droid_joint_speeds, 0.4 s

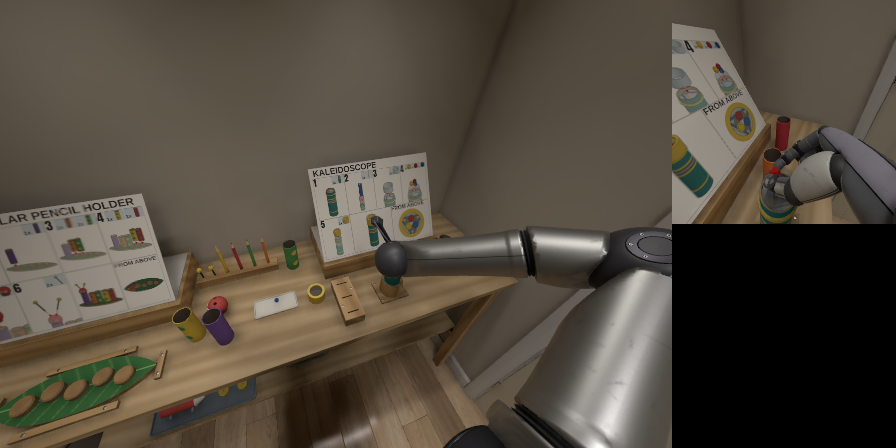R joints 151 58 17 127 50 81 -3, 488 -334 192, 68 -7 -73, -10 -99 -1, 3, tips 13 29 104, 13 51 105, 6 38 53, -9 36 47. Torso joints 734. Base. Head -19 39. Camera 131 -30 638, 73 -25 -63, -32 -95 0

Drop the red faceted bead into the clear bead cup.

[-0.02, -0.01, 0.00, 0.01, -0.02, 0.01, 0.03, 0.99, -0.002, -0.002, 0.000, 0.000, 0.000, 0.000, 0.000, -0.002, 0.007, 0.000, -0.002, 0.002, 0.000, 0.000, 0.000, 0.000, 0.00, 0.00]
